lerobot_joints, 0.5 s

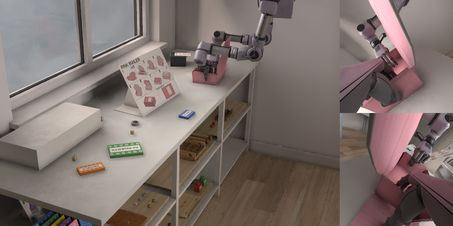R joints 0 -4 94 33 -91 -83, 370 -138 795, -2 1 -100, 9 100 1, 90, tips 15 -6 125, 25 98 126, 5 99 124, -15 99 122, -39 97 106. L joints 5 -7 90 41 -96 -91, 392 79 824, 2 -20 -98, 10 98 -19, 16, tips 15 -31 125, 22 -62 124, 5 -62 125, -12 -44 56, -28 -40 51. Torso joints 640. Base. Camera -44 2796 1793, 22 -89 -41, -97 -24 1
{"right_j1.pos": -0.5, "right_j2.pos": -4.4, "right_j3.pos": 93.7, "right_j4.pos": 33.3, "right_j5.pos": -90.7, "right_j6.pos": -83.3, "right_grip.pos": 94, "right_thumb_x.pos": 15.5, "right_thumb_y.pos": -6.3, "right_thumb_z.pos": 124.6, "right_index_x.pos": 25.2, "right_index_y.pos": 97.7, "right_index_z.pos": 125.6, "right_middle_x.pos": 5.0, "right_middle_y.pos": 99.2, "right_middle_z.pos": 123.6, "right_ring_x.pos": -15.4, "right_ring_y.pos": 98.6, "right_ring_z.pos": 121.6, "right_little_x.pos": -38.5, "right_little_y.pos": 96.6, "right_little_z.pos": 106.1, "left_j1.pos": 4.9, "left_j2.pos": -7.2, "left_j3.pos": 90.1, "left_j4.pos": 41.2, "left_j5.pos": -96.1, "left_j6.pos": -91.4, "left_grip.pos": 17, "left_thumb_x.pos": 14.5, "left_thumb_y.pos": -30.8, "left_thumb_z.pos": 124.7, "left_index_x.pos": 21.8, "left_index_y.pos": -62.1, "left_index_z.pos": 124.4, "left_middle_x.pos": 5.0, "left_middle_y.pos": -61.9, "left_middle_z.pos": 124.9, "left_ring_x.pos": -11.9, "left_ring_y.pos": -44.2, "left_ring_z.pos": 56.1, "left_little_x.pos": -27.7, "left_little_y.pos": -39.9, "left_little_z.pos": 51.4, "t1.pos": 640.4, "forward.pos": 0.0, "left.pos": 0.0, "turn_left.pos": 0.0}

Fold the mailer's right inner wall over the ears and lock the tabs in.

{"right_j1.pos": -0.5, "right_j2.pos": -4.0, "right_j3.pos": 92.2, "right_j4.pos": 33.7, "right_j5.pos": -89.8, "right_j6.pos": -83.7, "right_grip.pos": 91, "right_thumb_x.pos": 14.6, "right_thumb_y.pos": -4.4, "right_thumb_z.pos": 124.9, "right_index_x.pos": 25.1, "right_index_y.pos": 97.7, "right_index_z.pos": 125.6, "right_middle_x.pos": 5.0, "right_middle_y.pos": 98.3, "right_middle_z.pos": 125.1, "right_ring_x.pos": -15.4, "right_ring_y.pos": 98.7, "right_ring_z.pos": 121.6, "right_little_x.pos": -38.8, "right_little_y.pos": 96.7, "right_little_z.pos": 106.2, "left_j1.pos": 5.5, "left_j2.pos": -7.0, "left_j3.pos": 87.6, "left_j4.pos": 40.6, "left_j5.pos": -95.9, "left_j6.pos": -91.0, "left_grip.pos": 0, "left_thumb_x.pos": 20.3, "left_thumb_y.pos": -73.6, "left_thumb_z.pos": 103.1, "left_index_x.pos": 20.7, "left_index_y.pos": -43.7, "left_index_z.pos": 117.1, "left_middle_x.pos": 5.0, "left_middle_y.pos": -42.7, "left_middle_z.pos": 115.3, "left_ring_x.pos": -11.7, "left_ring_y.pos": -41.2, "left_ring_z.pos": 58.9, "left_little_x.pos": -27.3, "left_little_y.pos": -37.9, "left_little_z.pos": 55.8, "t1.pos": 638.1, "forward.pos": 0.1, "left.pos": 0.0, "turn_left.pos": 0.0}
